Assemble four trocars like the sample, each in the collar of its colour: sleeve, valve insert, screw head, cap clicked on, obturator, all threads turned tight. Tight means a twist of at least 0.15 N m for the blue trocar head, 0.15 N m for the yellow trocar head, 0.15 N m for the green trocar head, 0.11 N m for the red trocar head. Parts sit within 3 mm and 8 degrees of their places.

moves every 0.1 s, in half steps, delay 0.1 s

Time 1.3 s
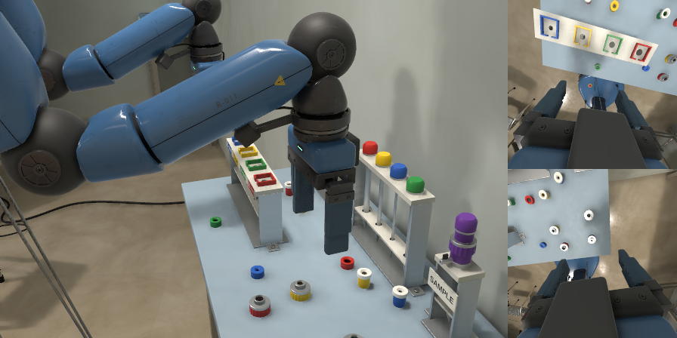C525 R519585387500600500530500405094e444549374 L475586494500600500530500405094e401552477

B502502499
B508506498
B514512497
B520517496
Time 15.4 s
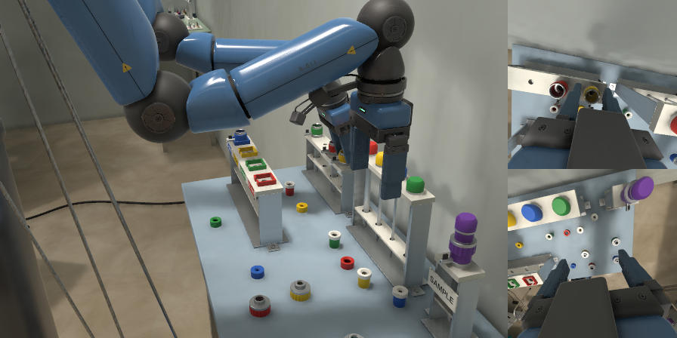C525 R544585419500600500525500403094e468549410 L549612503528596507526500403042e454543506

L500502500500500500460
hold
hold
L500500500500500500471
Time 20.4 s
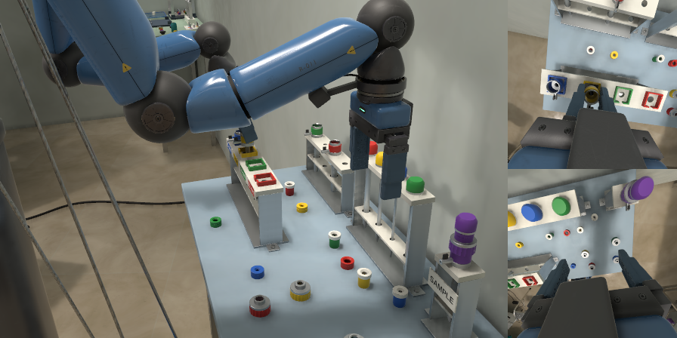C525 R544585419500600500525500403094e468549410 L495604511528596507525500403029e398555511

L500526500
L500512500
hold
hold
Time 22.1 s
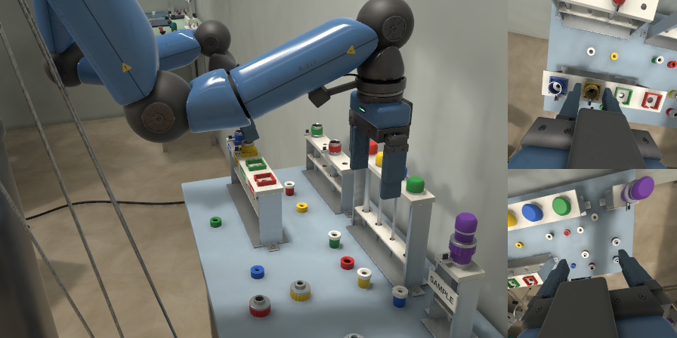C525 R544585419500600500525500403094e468549410 L496600512529595507525499403042e400555511

L550500540
L565504554
L575504562
L579504565
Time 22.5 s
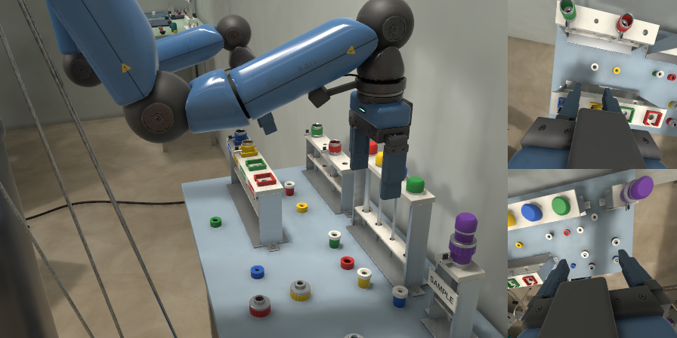C525 R544585419500600500525500403094e468549410 L510600523529596507525499403042e414555511

L580504567
L579502565
L576502564
L572502562
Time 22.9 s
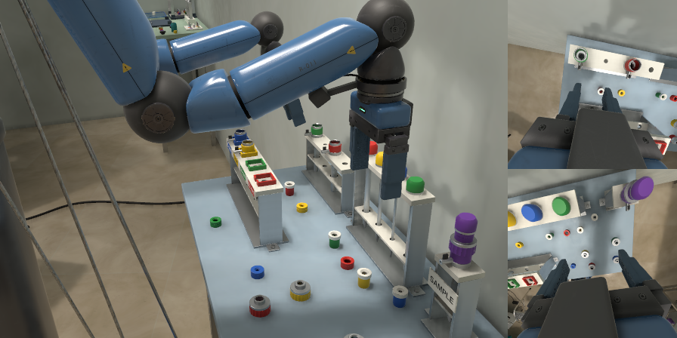C525 R544585419500600500525500403094e468549410 L527601538528596507525499403042e433552516

L561504552502500499500
L543506537
L527512521
L512518509
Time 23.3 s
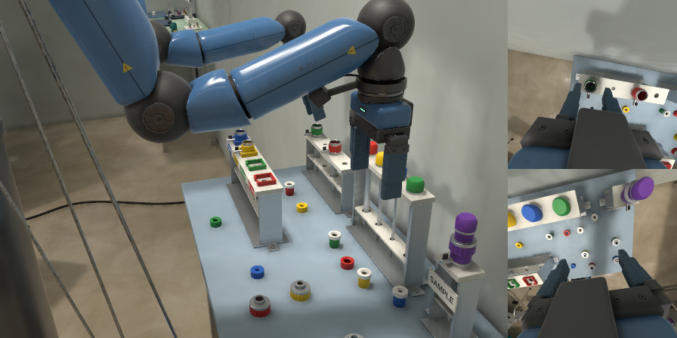C525 R544585419500600500525500403094e468549410 L538603547529596507525500403042e444547521

L501518502
hold
hold
hold
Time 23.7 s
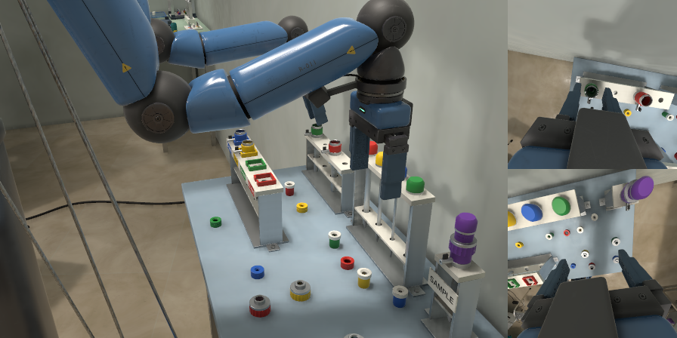C525 R544585419500600500525500403094e468549410 L538605547529595507525500403042e444547521

L500500500
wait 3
L500514500
L500528500
L500530500500498500500
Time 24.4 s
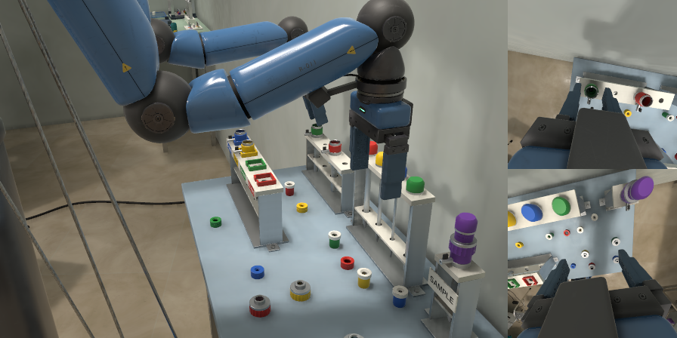C525 R544585419500600500525500403094e468549410 L538608547529595507525500403042e444547521

L500524500
L499514498
L499504498500500500460
L499502498500500500460
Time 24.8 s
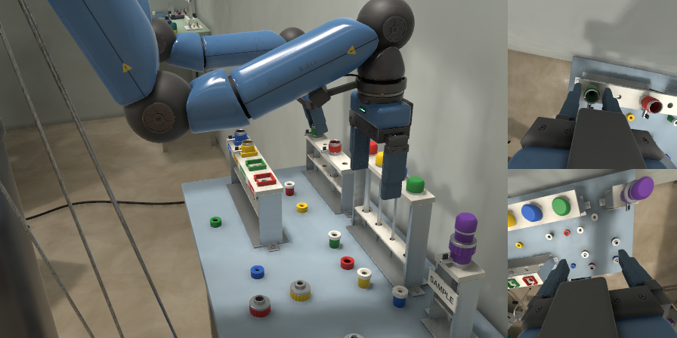C525 R544585419500600500525500403094e468549410 L538612547529595508526500403042e444547521

L500502500500500500460
hold
L500500500500500500462
hold
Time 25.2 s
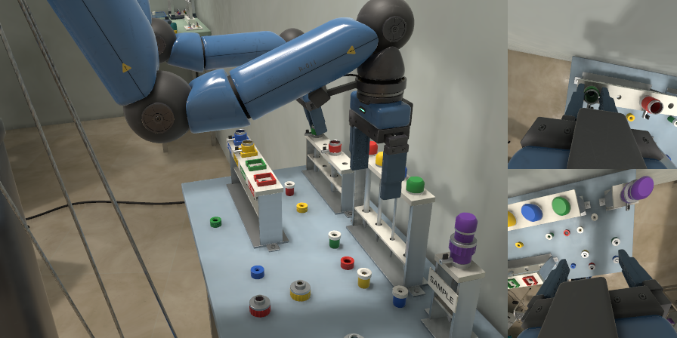C525 R544585419500600500525500403094e468549410 L538612547529595508525500403029e445547521

hold
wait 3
L498480501
L498456501
L500436500
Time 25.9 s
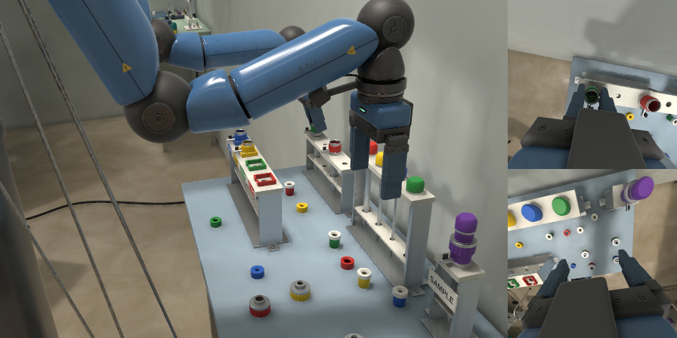C525 R544585419500600500525500403094e468549410 L538608547529595508525500403029e444547521

L500426500
L500420500
L500422500
L499432498
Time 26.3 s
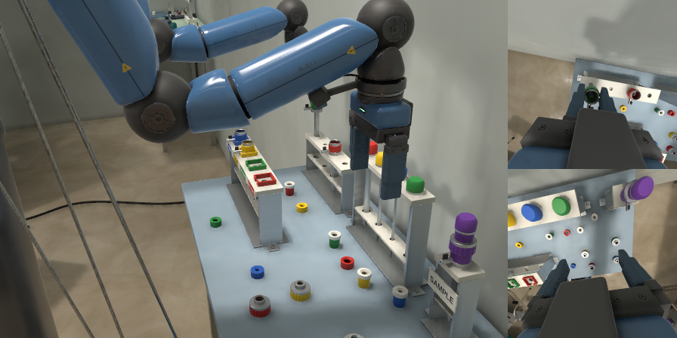C525 R544585419500600500525500403094e468549410 L538591547529595508526500403029e445547521

L497444495
L487464482
L474480464
L459488443
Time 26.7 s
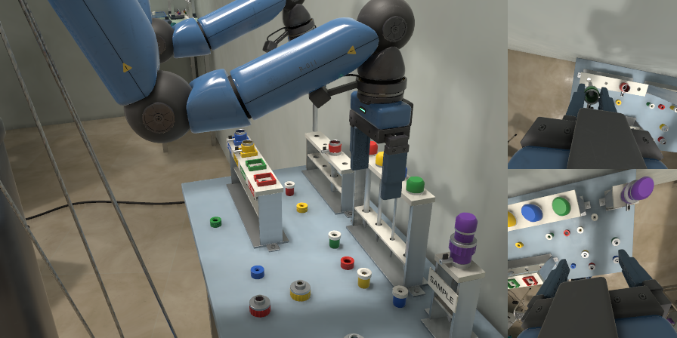C525 R544585419500600500525500403094e468549410 L535583543529595508526500403029e443548520

L447486427
L441486417
L440486415
L437486414
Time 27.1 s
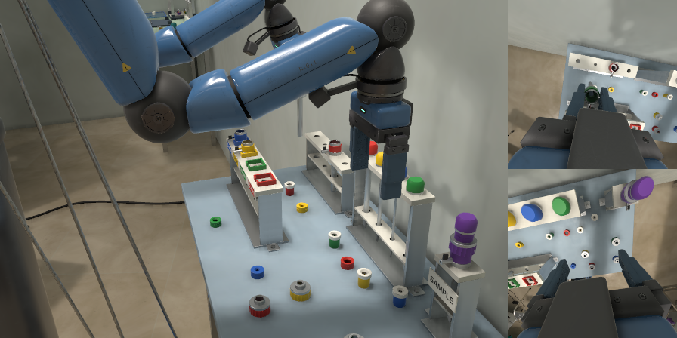C525 R544585419500600500525500403094e468549410 L523580525529595508526500403029e431552513

L437486414
L439488413
L440488415500502500500
L442486418
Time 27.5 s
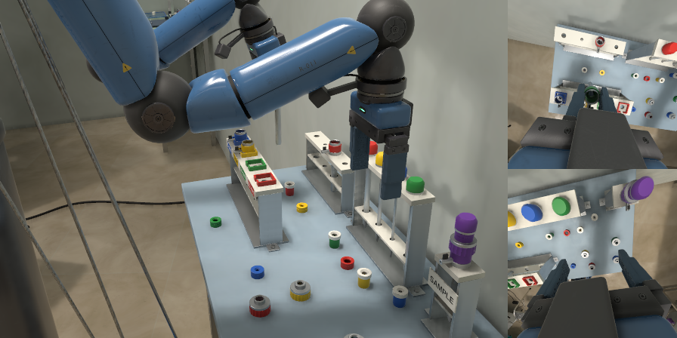C525 R544585419500600500525500403094e468549410 L509577506529595508525501403029e420555509

L446488425
L458494441
L471502459
L487512478
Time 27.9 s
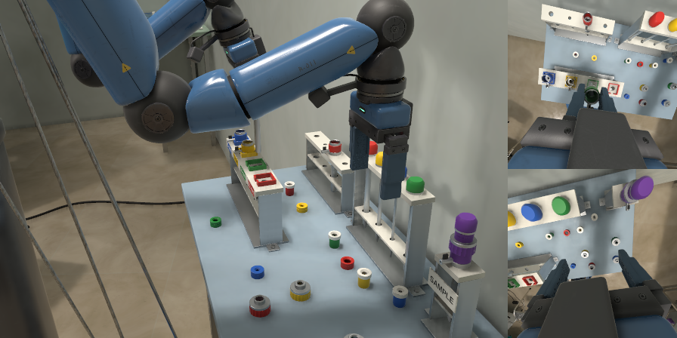C525 R544585419500600500525500403094e468549410 L499575493529595508525501403029e414555509

L496520493
L500516500
hold
hold
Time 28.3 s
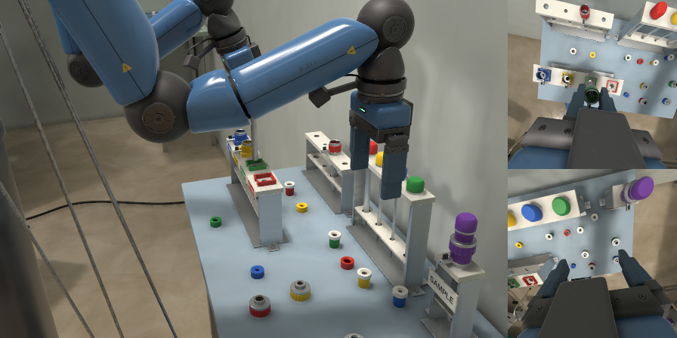C525 R544585419500600500525500403094e468549410 L499578492529595508525500403029e412556509

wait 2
L500508500
L500518500
L500520500
L499516498498500501500
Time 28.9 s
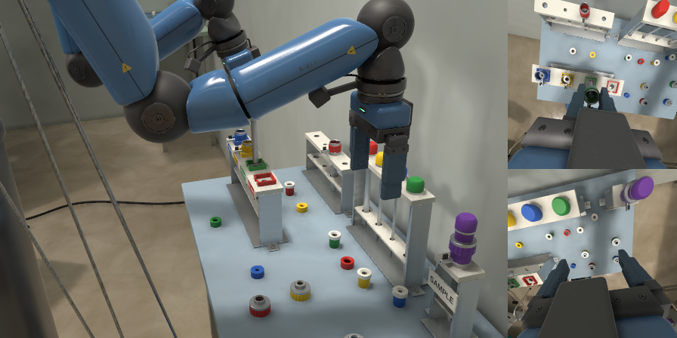C525 R544585419500600500525500403094e468549410 L499581492529595508525500403029e411556509

L499514498
L500514500
L500508500
hold
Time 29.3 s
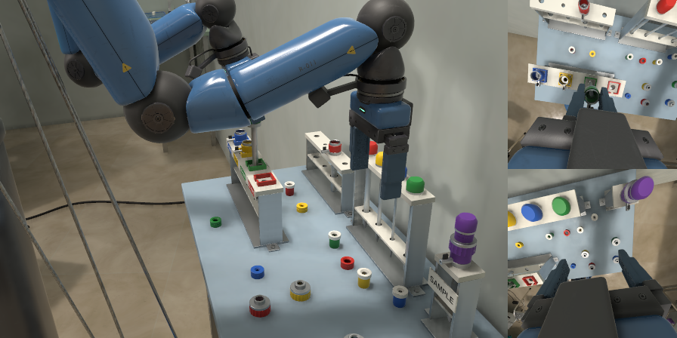C525 R544585419500600500525500403094e468549410 L499584492528596507525500403029e410556510

hold
L498520501
L498544501
L500566500
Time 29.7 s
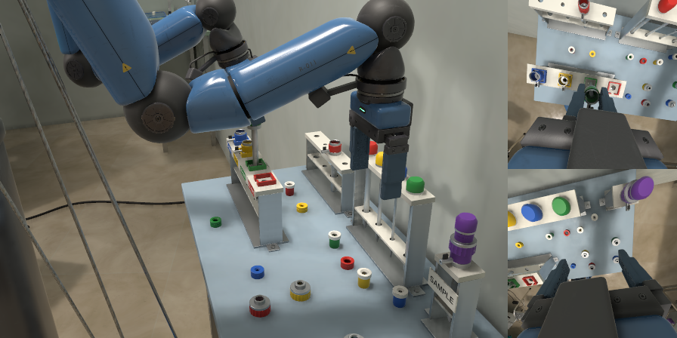C525 R544585419500600500525500403094e468549410 L499588492528596507525500403029e409556510

L500576500
L499568498
L499554498
L500540500
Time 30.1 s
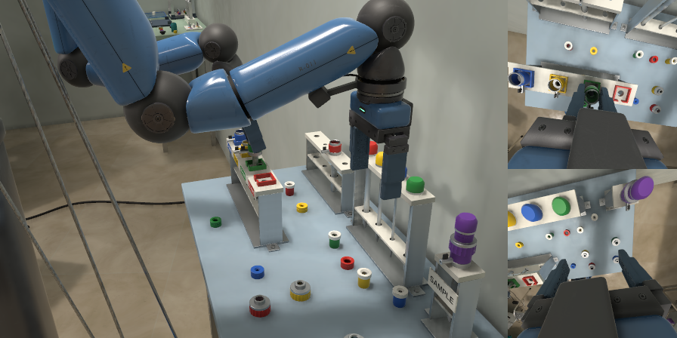C525 R544585419500600500525500403094e468549410 L499603492528596507525500403029e406556511

L500526500
L500512500
hold
hold
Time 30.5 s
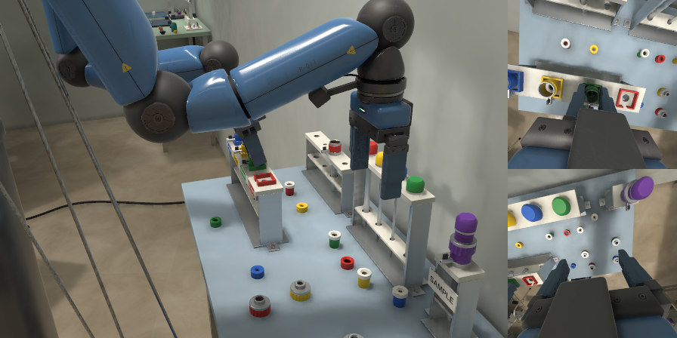C525 R544585419500600500525500403094e468549410 L499608492529596507525500403029e406556511

L498500501500500500513
hold
hold
hold
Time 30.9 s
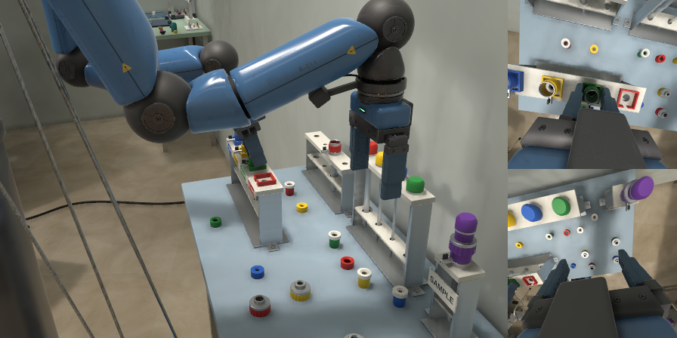C525 R544585419500600500525500403094e468549410 L499608492528596507525500403042e406556511

L500500500
hold
L500488500
L500470500
L503460501
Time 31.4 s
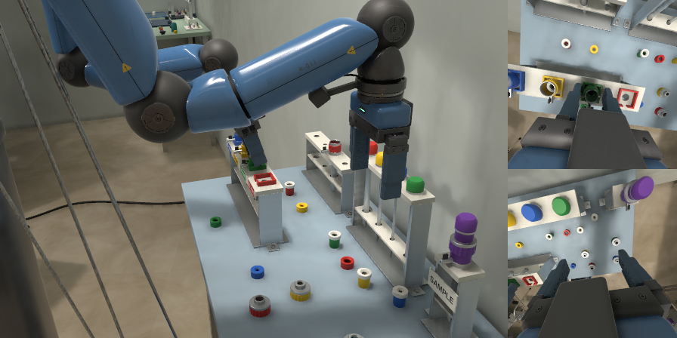C525 R544585419500600500525500403094e468549410 L499605492529596507525500403042e406556511

L507462503
L518474510
L536492518
L555506530
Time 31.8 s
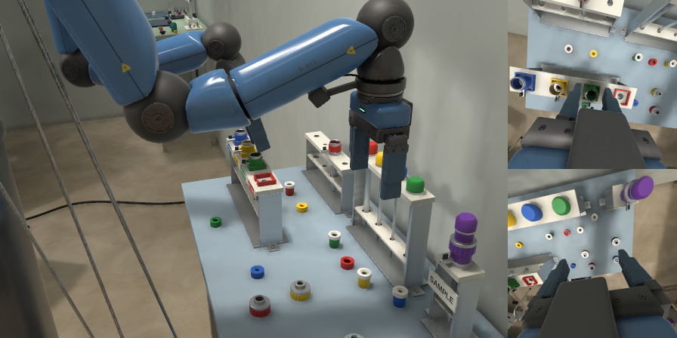C525 R544585419500600500525500403094e468549410 L503599494529596507525500403042e410556510

L575510539
L586510546
L590512549
L590512549
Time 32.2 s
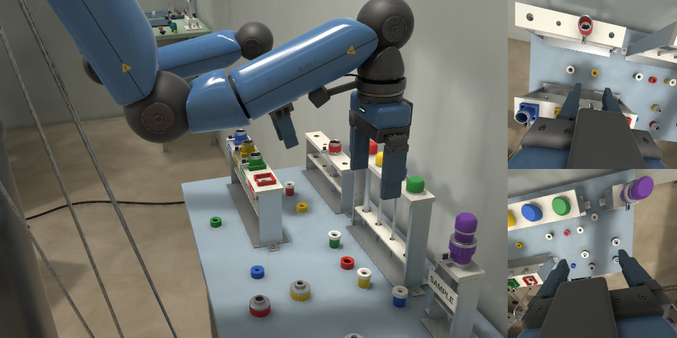C525 R544585419500600500525500403094e468549410 L521602504528596507525500403042e425554509

L590510549
L583510546
L573510540
L559506532
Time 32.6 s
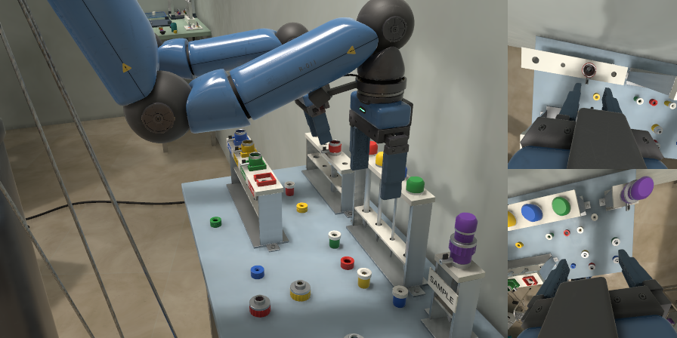C525 R544585419500600500525500403094e468549410 L540605514528596507525500403042e443548510

L541504522
L522502510
L507500503
hold
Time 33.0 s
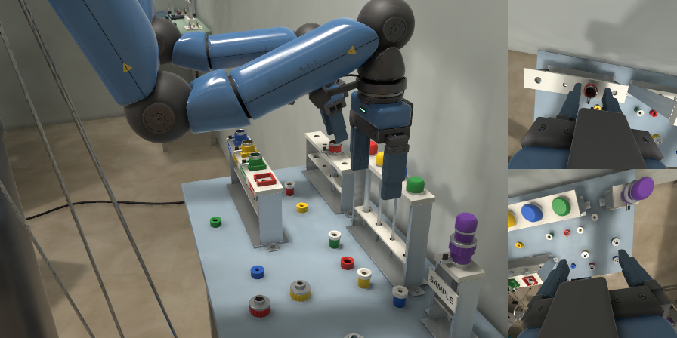C525 R544585419500600500525500403094e468549410 L546605518528596507525500403042e449545512

L498498501
hold
hold
hold
L500514500
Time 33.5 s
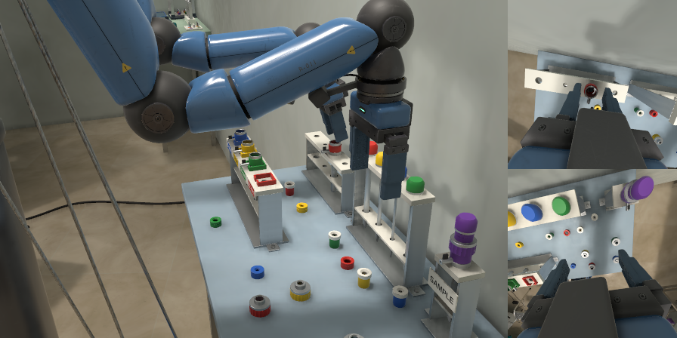C525 R544585419500600500525500403094e468549410 L546605518528596507525500403042e449546512

L497530499
L497532499
L498524501
L498514501502498499500
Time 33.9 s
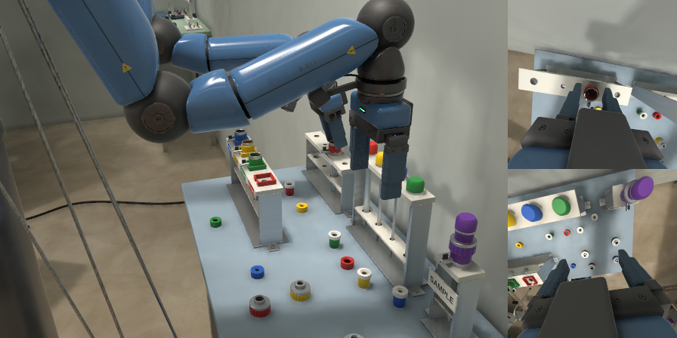C525 R544585419500600500525500403094e468549410 L545611518528596507525500403042e449545512

L498504501502498499460
L500502500500500500460
L500502500500500500460
hold
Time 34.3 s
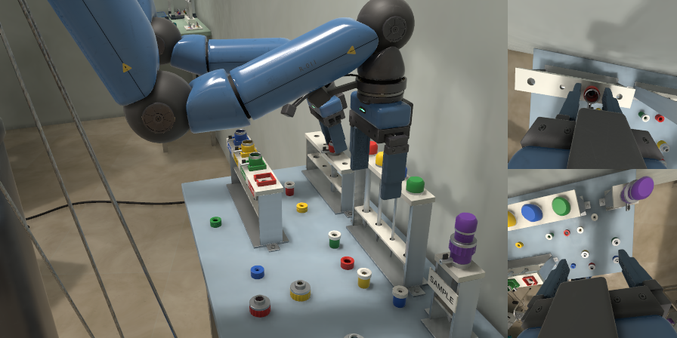C525 R544585419500600500525500403094e468549410 L545612518529596508525500403042e449545511

L500500500500500500462
hold
hold
hold
L500476500
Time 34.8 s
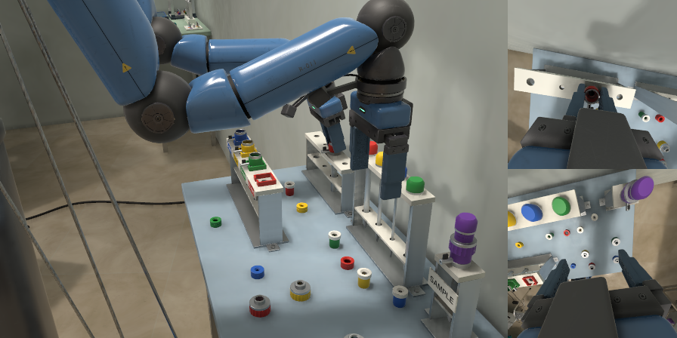C525 R544585419500600500525500403094e468549410 L545613518529595508525500403029e449545511

L500452500
L499436498
L497424499
L500418500
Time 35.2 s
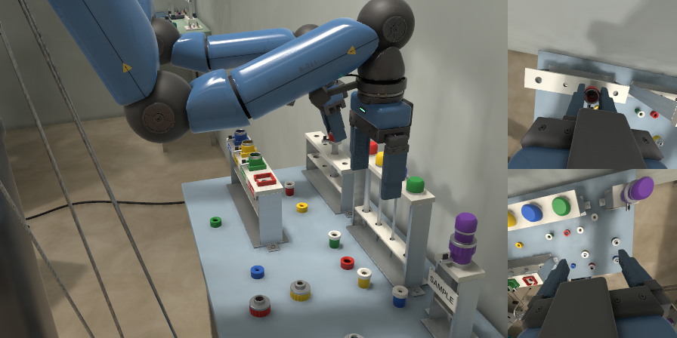C525 R544585419500600500525500403094e468549410 L545602518529595508526500403029e448546511

L500420500
L499430498
L493446492
L479468477
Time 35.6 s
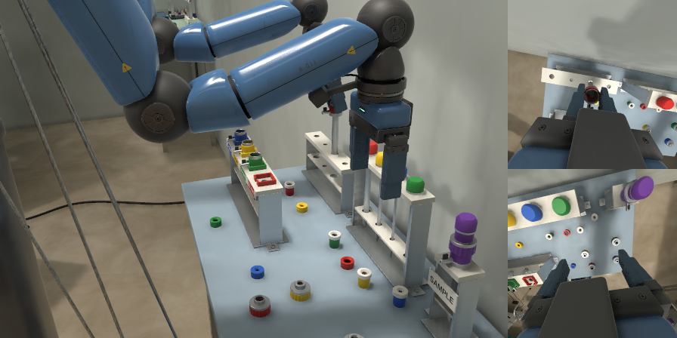C525 R544585419500600500525500403094e468549410 L545585517529595508526500403029e450545511

L462482460
L444486442
L430486430
L423484423
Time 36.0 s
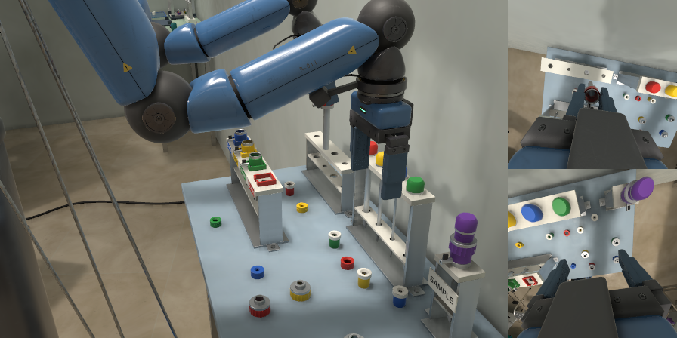C525 R544585419500600500525500403094e468549410 L535581507529595508526501403029e440549507

L424484420
L424486420
L425486421499502503500
L427486425
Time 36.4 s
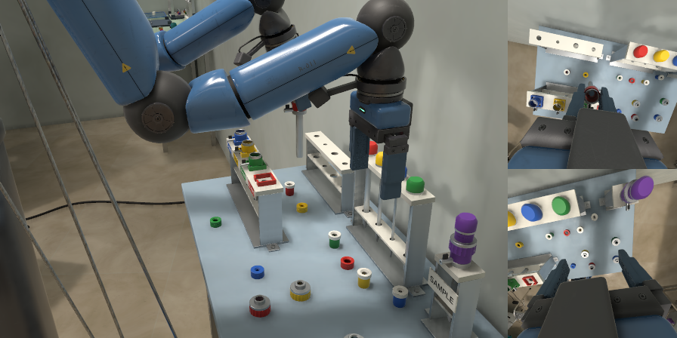C525 R544585419500600500525500403094e468549410 L518578490529595508525501403029e429553504

L432486429
L446490441
L462498460
L480512479
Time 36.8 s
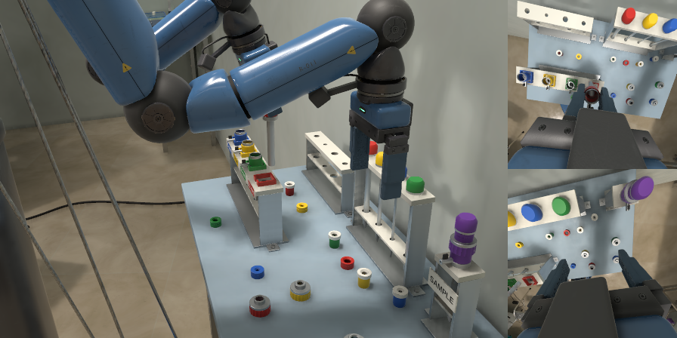C525 R544585419500600500525500403094e468549410 L505575476528596508525501403029e423554503

L493522492
L499516498
hold
hold
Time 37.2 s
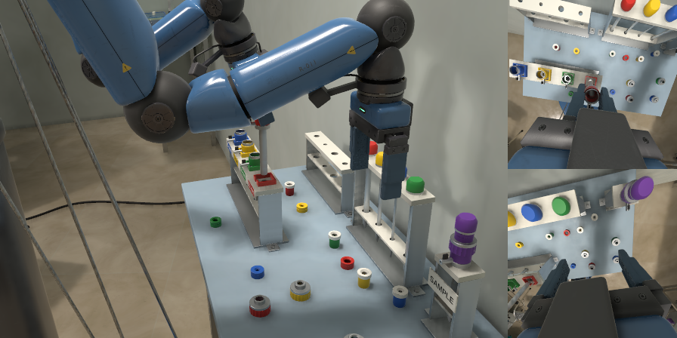C525 R544585419500600500525500403094e468549410 L504578474528596508525501403029e422554503

hold
hold
L500510500499500498500
L500520500
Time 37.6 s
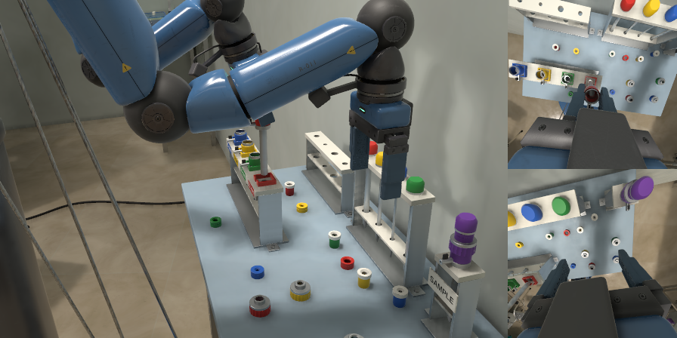C525 R544585419500600500525500403094e468549410 L504579474528596507525500403029e421554503

L498520501
L498516501502500499500
L500516500
L500514500
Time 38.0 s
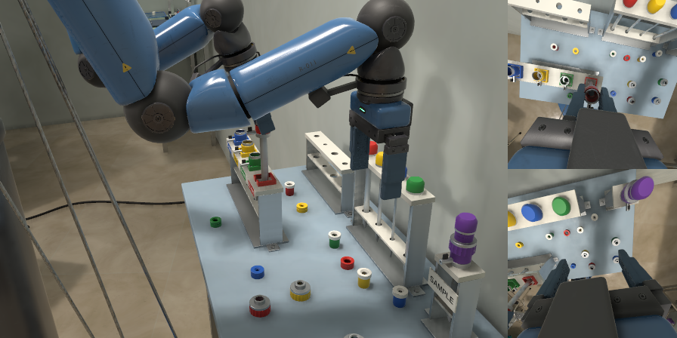C525 R544585419500600500525500403094e468549410 L504583474529595508525501403029e420555504

L500508500
hold
hold
hold
L500520500
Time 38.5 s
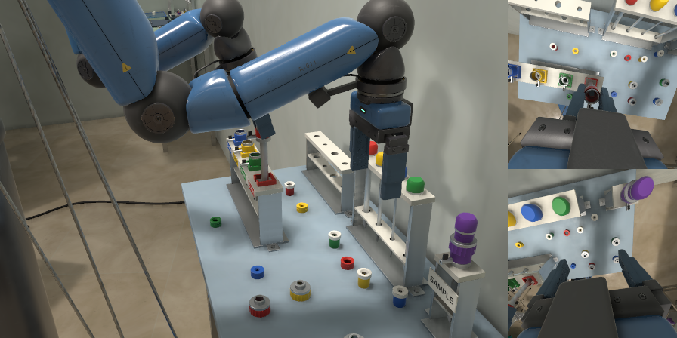C525 R544585419500600500525500403094e468549410 L504585474529595508525501403029e419555504

L500544500
L500564500
L497576499
L497570499
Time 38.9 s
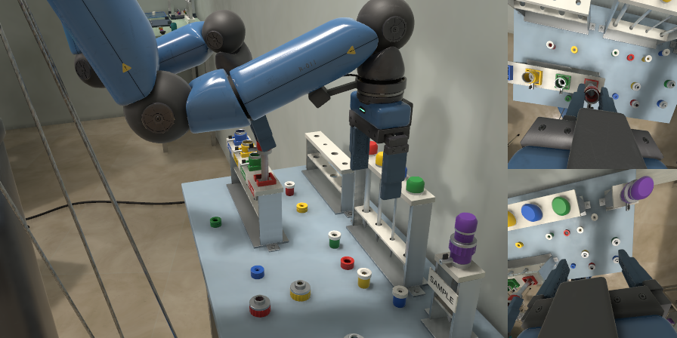C525 R544585419500600500525500403094e468549410 L504596474529595508525501403029e417555506

L500554500
L500538500
L498526501
L498512501
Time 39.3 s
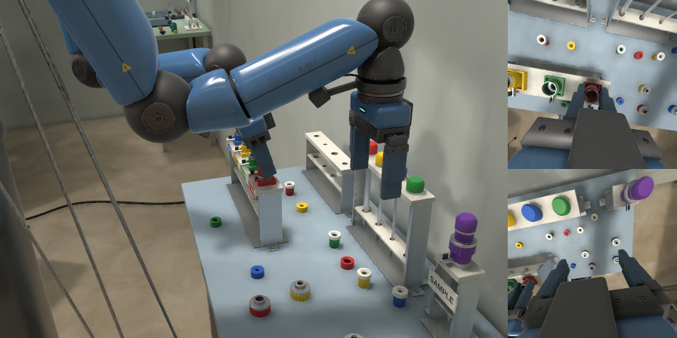C525 R544585419500600500525500403094e468549410 L504607474529595508525501403029e416555506

hold
hold
L500502500500500500513
hold
hold
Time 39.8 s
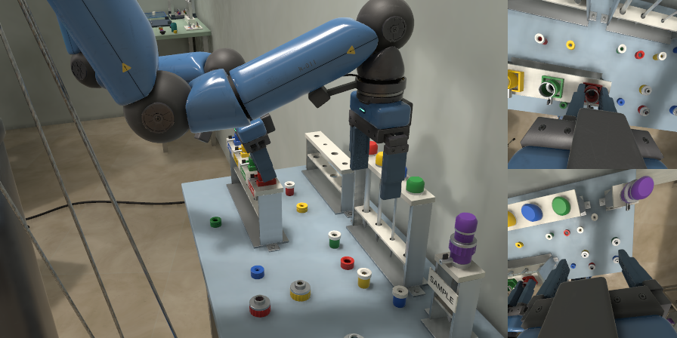C525 R544585419500600500525500403094e468549410 L504608474529595508525500403029e415555506

hold
hold
hold
L500490500
